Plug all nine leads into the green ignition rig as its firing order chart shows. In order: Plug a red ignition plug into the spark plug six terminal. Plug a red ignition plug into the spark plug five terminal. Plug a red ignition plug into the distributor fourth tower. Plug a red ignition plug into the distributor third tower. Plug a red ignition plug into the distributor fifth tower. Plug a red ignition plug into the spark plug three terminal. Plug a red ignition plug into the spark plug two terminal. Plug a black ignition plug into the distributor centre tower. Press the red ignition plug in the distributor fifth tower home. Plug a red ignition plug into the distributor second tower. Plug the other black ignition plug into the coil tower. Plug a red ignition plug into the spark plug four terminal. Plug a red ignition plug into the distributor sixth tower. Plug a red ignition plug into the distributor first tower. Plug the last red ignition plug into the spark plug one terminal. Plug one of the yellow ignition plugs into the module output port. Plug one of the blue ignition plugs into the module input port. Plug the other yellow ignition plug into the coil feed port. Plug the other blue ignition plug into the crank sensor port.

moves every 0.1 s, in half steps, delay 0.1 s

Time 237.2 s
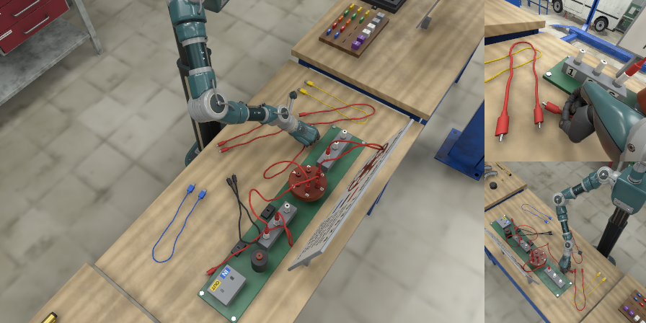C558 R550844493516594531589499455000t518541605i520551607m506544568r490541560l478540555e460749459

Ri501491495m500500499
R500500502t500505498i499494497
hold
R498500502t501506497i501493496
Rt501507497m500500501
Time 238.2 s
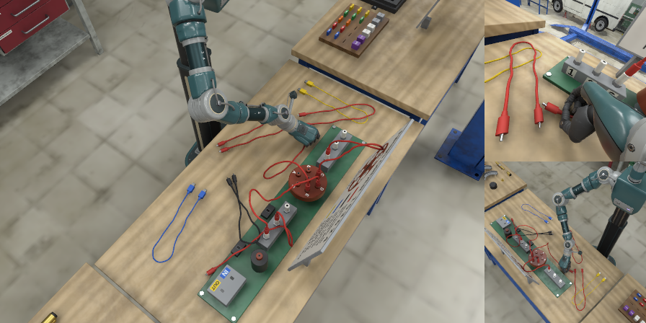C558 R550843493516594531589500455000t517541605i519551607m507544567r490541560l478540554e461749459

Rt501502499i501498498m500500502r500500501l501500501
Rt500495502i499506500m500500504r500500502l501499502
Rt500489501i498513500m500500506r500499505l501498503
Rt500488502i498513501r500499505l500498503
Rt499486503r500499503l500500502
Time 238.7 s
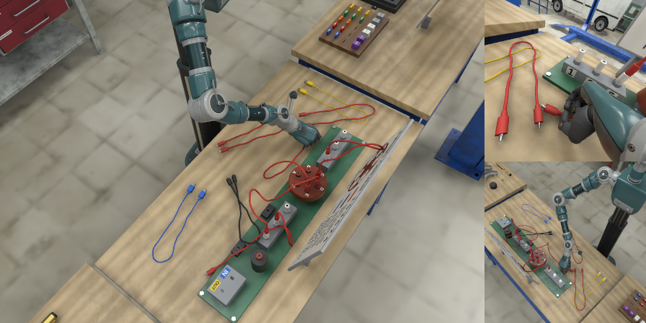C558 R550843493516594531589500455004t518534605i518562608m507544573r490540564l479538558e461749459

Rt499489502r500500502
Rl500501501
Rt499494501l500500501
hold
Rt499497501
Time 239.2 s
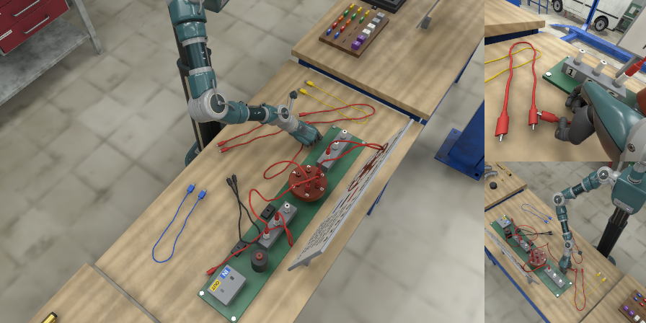C558 R550843493516594531589500455015t518525606i518566608m506544574r490540566l479539559e461748459

Rt499498501
Rt499499501
hold
Rt499499501
Rt499499502
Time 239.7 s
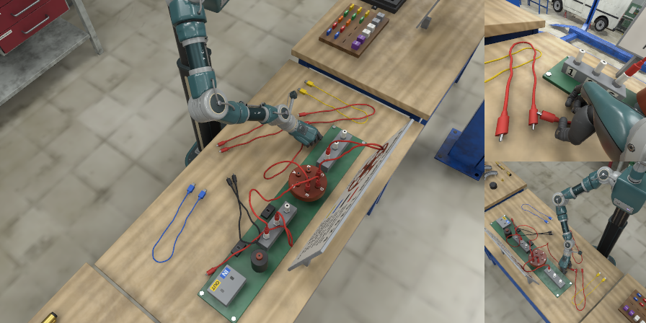C558 R550843493516594531589500455014t517526606i518566608m506544574r490540566l478539559e461748459

Rt499500502
hold
hold
hold
Rt499499501
Rt499500501
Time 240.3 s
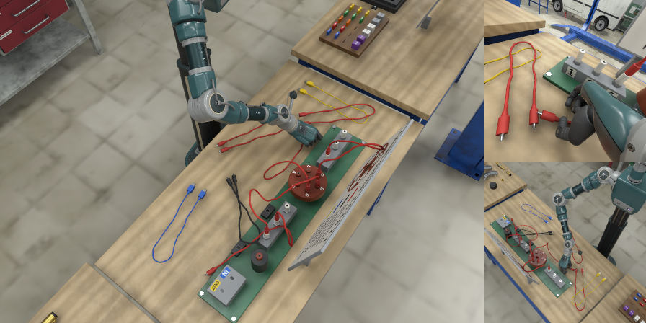C558 R550843493516594531589500455013t517527606i518566608m506544574r490540566l478539559e461748459

R500502504500508500500
R498502504500518500500
R498502508502524500500
R498502510502526502500t500499500
R498502510502526502500
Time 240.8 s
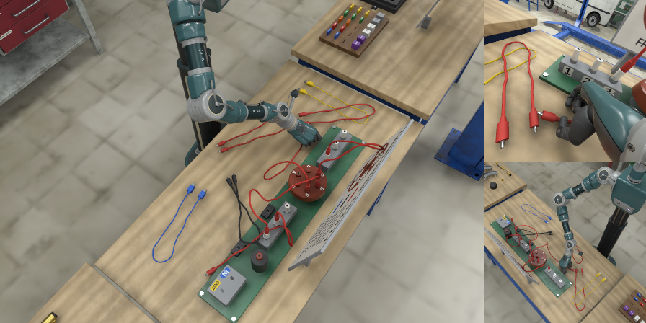C558 R550843493519594530582501443011t516529606i518566608m506544574r490540566l478539559e459752461

R498502508502528502500
R498500508500528502500
R498500510500526500500t501498501e503516516
R500500508500518500500
hold
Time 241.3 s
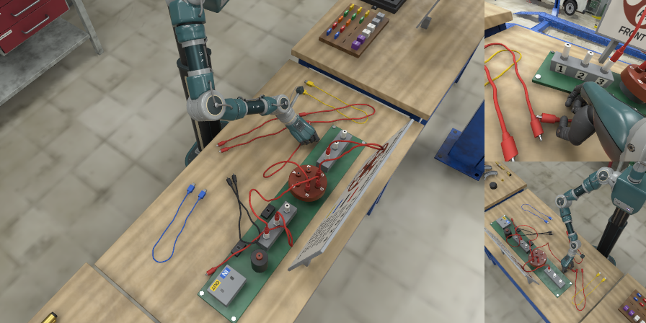C558 R549843495524594526568503427012t517528606i518566608m506544574r490540566l478539559e458755465

R500500504500502500500
hold
hold
hold
R500500506500510500500
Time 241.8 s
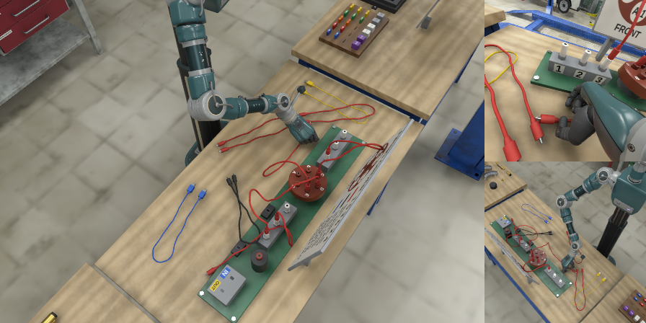C558 R550843495524594525565504424012t517528606i518566608m506544574r490540566l479539559e459756465

R498500508502522502500
R498500508502526502500t500499500
R498500506500526502500t500500499
R498500508500526502500t499500500
R498500508502526502500t500500501
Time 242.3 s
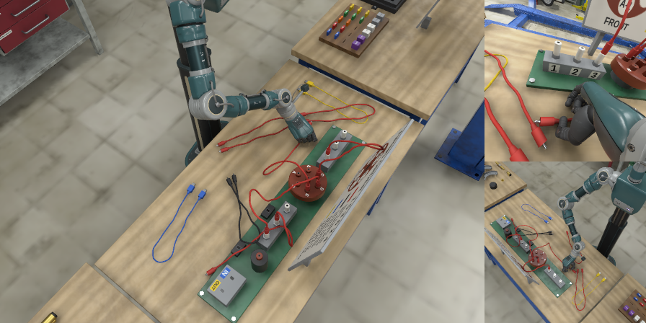C558 R549843496528594522549506413012t518528605i518566608m506544574r490540566l479539559e459760470

R500498506502526502500t500500501
R498500506500526502500e513512519
R500500508500526502500t500499500
R500500508502526502500
R498500508502526502500
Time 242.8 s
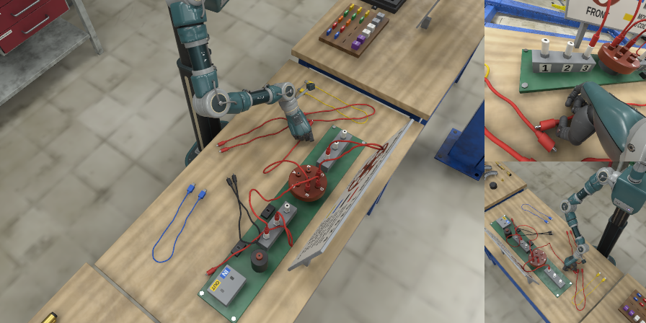C558 R549843497530594517528508404012t517528606i518566608m506544574r490540566l479539559e461763474

R498498508500526502500
R498498510500526502500
R500500508500526502500
R500500508502526502500e517508519
R500498506502526502500
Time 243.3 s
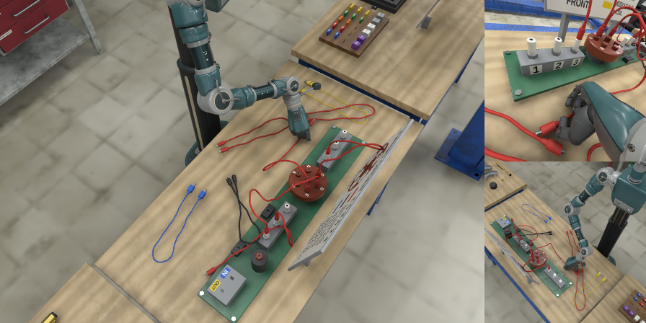C558 R549843498532594511504510401013t517528605i518566608m506544574r490540566l479539559e464767481

R500498506502526502500
R500500508502526502500
R498500508500526502500
R498498508500526502500
R500498508500526502500
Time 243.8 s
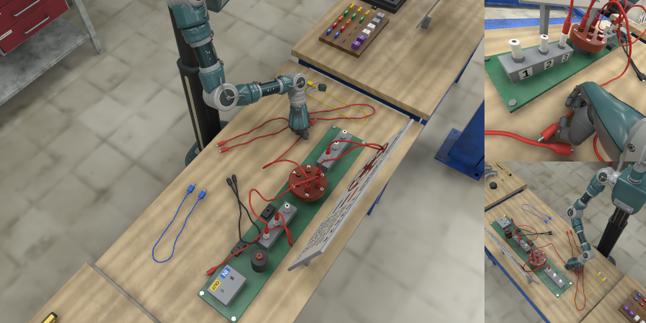C558 R549843499532595504477512403013t517527606i518566608m506544574r490540566l479539559e469770489

R500500508502526502500
R500500508502526502500t500500501
R500498506502526502500e521502519
R500498508502526502500
R500498506500526502500
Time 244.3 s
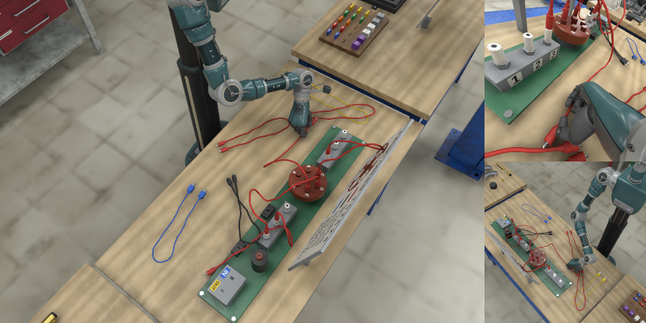C558 R549843501530595498454513412012t517528606i518566608m506544574r490540566l478539559e473771495

R498500508500526502500
R500498508502526502500
R500498508502526502500
R500498506502526502500
R500500506502526502500
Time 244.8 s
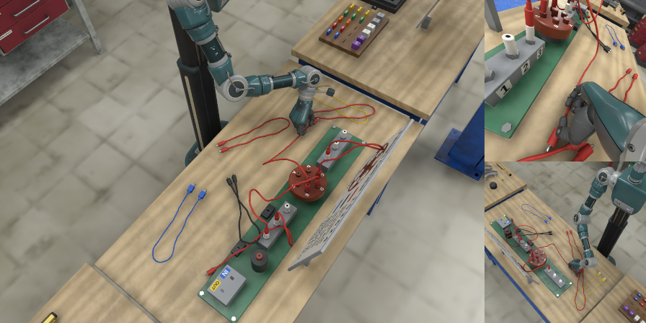C558 R549843502527596493434514427012t517528606i518566608m506544574r490540566l479539559e478772501

R500498508500526502500
R500498508500526502500
R500500506502526502500
R498500506502526502500e523492511
R498498508502526502500
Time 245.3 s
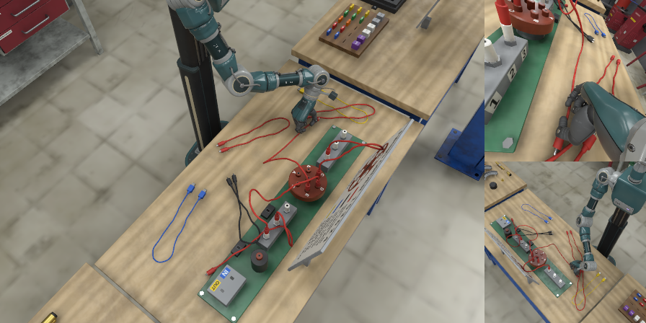C558 R549843503523597489417513445012t517528606i518566608m506544574r490540566l479539559e483771506

R500498508502526502500
R502498506502526502500e517498531
R502498506500526502500e514500543
R498498508500526502500e514500549
R500498508502526502500e516496549
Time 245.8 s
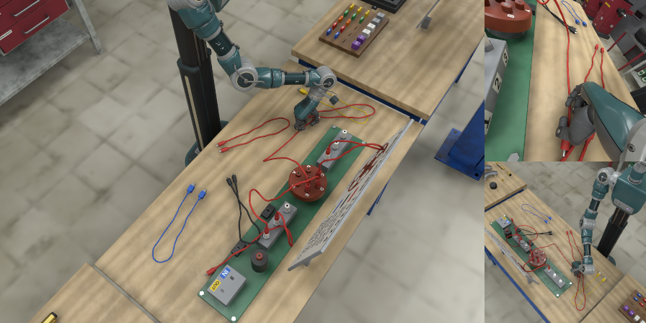C558 R549843504518597485406512467012t517528606i518566608m506544574r490540566l479539559e487770515

R498500508502524502500e518494545
R498500506500514500500e513494527
hold
hold
hold
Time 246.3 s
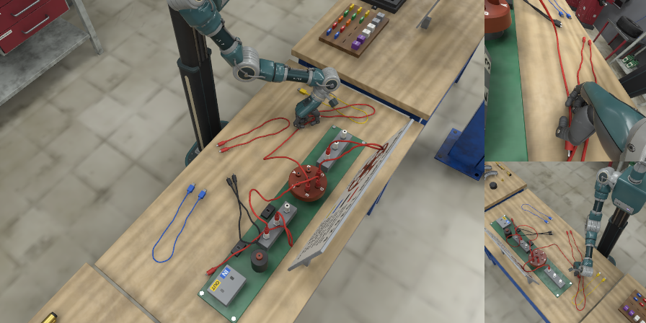C558 R549843505515598484403512481012t517528606i518566608m506544574r490540566l479539559e490770521

hold
R500498502500510500500e513494517
R500498504500512502500e513494521
hold
hold
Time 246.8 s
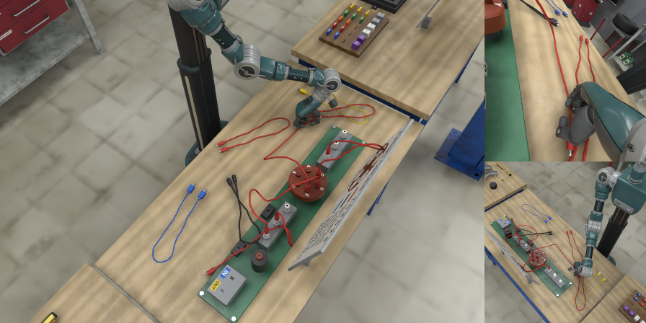C558 R549843505513598484402511486012t517528606i518566608m506544574r490540566l479539559e491769524

hold
hold
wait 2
R498500500
hold
hold
